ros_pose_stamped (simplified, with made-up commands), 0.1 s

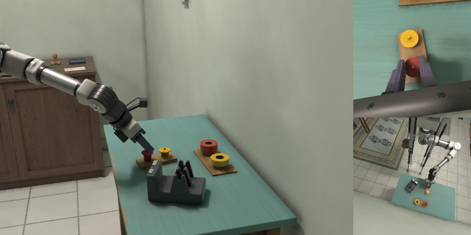R 673 209 61, 57 11 -81, 19 -98 1, 24. Camera 433 -993 608, 25 90 -35, 96 -28 -3
pose: {position: {x: 0.6732, y: 0.2090, z: 0.0608}, orientation: {x: -0.947, y: -0.094, z: -0.306, w: 0.026}}
gripper: {position: 0.0243}

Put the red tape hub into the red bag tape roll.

pose: {position: {x: 0.6738, y: 0.2092, z: 0.0610}, orientation: {x: -0.947, y: -0.094, z: -0.306, w: 0.025}}
gripper: {position: 0.0003}
